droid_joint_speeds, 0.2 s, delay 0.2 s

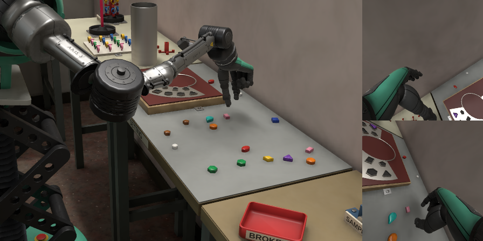R joints 54 55 -45 100 63 -60 -5, 580 -235 66, 9 -8 -99, 80 60 3, 20, tips 15 23 125, 15 71 126, 6 44 74, -10 41 66, -22 39 59. L joints 104 29 -56 86 60 -103 45, 587 119 370, 0 0 -100, -100 0 0, 96, tips 15 12 123, 21 -106 124, 4 -106 125, -13 -107 122, -28 -104 102. Torso joints 217. Base. Camera -35 -1288 563, 37 83 -42, 92 -39 3

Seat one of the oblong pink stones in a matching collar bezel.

[0.09, -0.06, 0.09, -0.70, 0.18, 0.09, -0.52, 0.79, 0.000, 0.000, 0.000, 0.000, 0.000, 0.000, 0.000, 0.000, 0.000, 0.000, 0.000, 0.000, 0.000, 0.000, 0.000, 0.00, 0.00, 0.00, 0.00, 0.00, 0.00, 0.00, 0.00, 0.000, 0.000, 0.000, 0.000, 0.000, 0.000, 0.000, 0.000, 0.000, 0.000, 0.000, 0.000, 0.000, 0.000, 0.000, 0.000, 0.000, 0.000, 0.00]
